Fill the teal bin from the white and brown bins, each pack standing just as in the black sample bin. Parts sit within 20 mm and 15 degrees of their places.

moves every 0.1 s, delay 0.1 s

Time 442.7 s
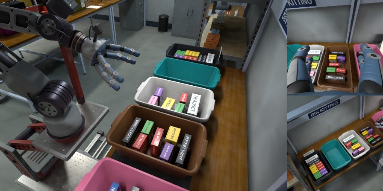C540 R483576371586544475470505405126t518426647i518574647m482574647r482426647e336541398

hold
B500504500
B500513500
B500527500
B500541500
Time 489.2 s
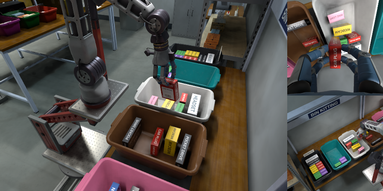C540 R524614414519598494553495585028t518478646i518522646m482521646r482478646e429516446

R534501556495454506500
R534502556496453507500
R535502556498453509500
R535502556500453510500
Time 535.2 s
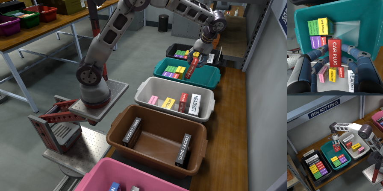C540 R570626471484596524588525459028t518478646i518522646m482522646r482478646e491536450

R493519503
R490530506
R488535507501501500500
R487539508
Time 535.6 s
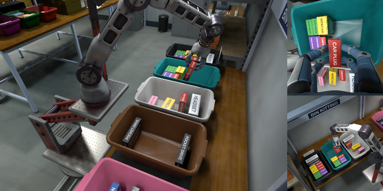C540 R568632472484596524588525459028t518478646i518522646m482522646r482478646e491536451

R487539507
R490538507
R493535505
R495527503
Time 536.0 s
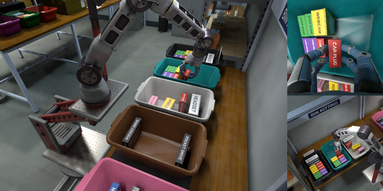C540 R563649475484595525587526458028t518478646i518522646m482522646r482478646e493538452

R496519502
R497513501
R498510501
hold
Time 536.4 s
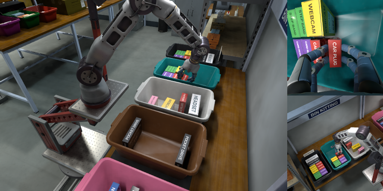C540 R561658476484595525587526458028t518478646i518522646m482522646r482478646e496541453

hold
R500500500
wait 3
Rt500507498i500489496m500490497r500510497
Rt500503499i500495499m500496499r500504499
Rt500499500i500501500m500501500r500499500
hold
Rt500499500i500501500m500501500
Ri500501500m500501500r500499500
Rt500498500i500502500m500502500r500498500
hold
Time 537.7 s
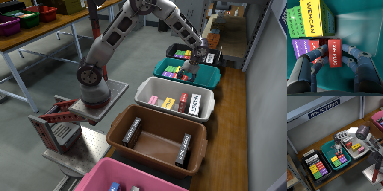C540 R561658476484595525587526458032t518476646i518524647m482524646r482476646e496541453

hold
R501498500i500501500r500499500
R501494500t500499500i500501500r500499500
R501490500
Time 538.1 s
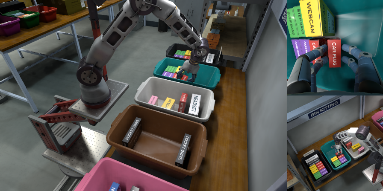C540 R561658476484595525587526458035t518474646i518526647m482526646r482475646e496541453

R501487499
R500481497499500498500m500501500
R498473493498500496500
R494469480494500487500
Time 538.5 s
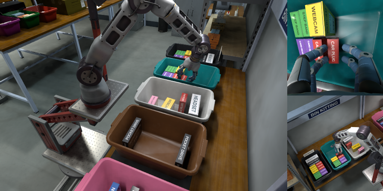C540 R561653476485596524587525458037t518474646i518526647m482526646r482474646e494539453

R490471464490500478500
R485479452488499474500
R485490447487498475500
R486498445488498484500
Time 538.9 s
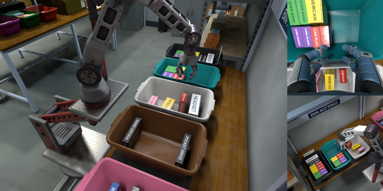C540 R558642462510599513590496457037t518474646i518526647m482527646r482474646e474526449

R487501445489497495500
R490506447492497505500
R491508453494497510500
R494512464495498509500
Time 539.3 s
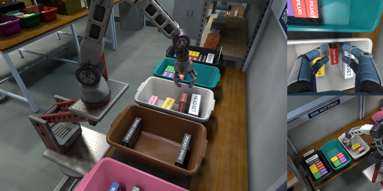C540 R553642440521598500591480463037t518474646i518526647m482527646r482474646e465523444

R496513478497499506500
R497510489498500504500
R499506496
R500502499
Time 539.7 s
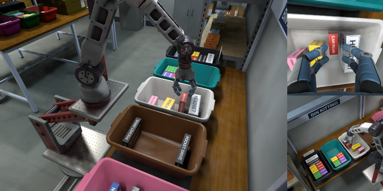C540 R551647429512599496593488465037t518474646i518526647m482527646r482474646e470525441

hold
R500501500
hold
hold
R500509500t500499500i500502500m500501500r500498500
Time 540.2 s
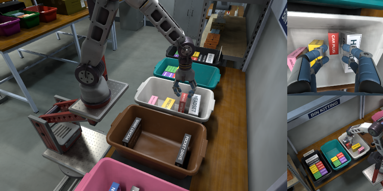C540 R551647429511599495593488465037t518474646i518526647m482527646r482474646e471525441

R500517500t500498500m500502500
R500522500r500498500
R499519500
R500517500
